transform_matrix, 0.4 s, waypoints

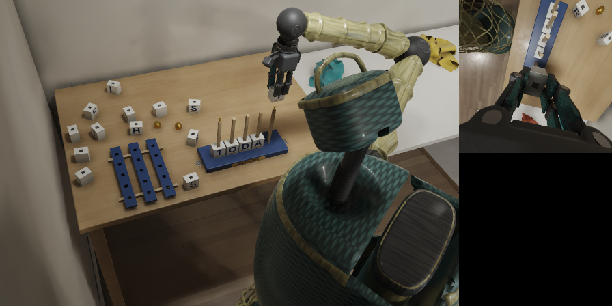R 423 -375 296, 1 1 -100, 86 -51 0, 32. Base. Camera -58 623 1178, 36 -56 -75, -80 -60 6
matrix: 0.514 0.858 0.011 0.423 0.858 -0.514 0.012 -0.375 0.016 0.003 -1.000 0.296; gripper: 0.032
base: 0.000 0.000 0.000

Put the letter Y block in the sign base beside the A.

matrix: 0.530 0.848 0.008 0.424 0.848 -0.530 0.003 -0.381 0.007 0.005 -1.000 0.180; gripper: 0.021
